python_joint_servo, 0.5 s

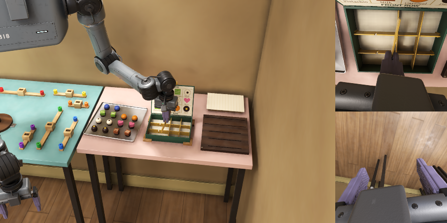R joints 29 -8 -11 66 -10 -96 24, 575 -96 122, 0 0 -100, 0 -100 0, 94. L joints -18 7 29 107 67 -104 54, 208 513 81, -3 2 -100, 55 84 0, 1. Torso joints 582. Base. Camera 1431 151 1131, -75 23 -62, 29 96 0
right.servo_j([0.501, -0.133, -0.199, 1.153, -0.183, -1.672, 0.420])
right.gripper.move(0.094)
left.servo_j([-0.308, 0.124, 0.512, 1.863, 1.167, -1.812, 0.936])
left.gripper.move(0.001)
torso.move(0.582)
base.move(0.000, 0.000, 0.000)

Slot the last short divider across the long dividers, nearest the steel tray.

right.servo_j([0.500, -0.133, -0.200, 1.152, -0.182, -1.670, 0.421])
left.servo_j([-0.366, 0.047, 0.495, 1.915, 1.195, -1.759, 1.069])
left.gripper.move(0.000)
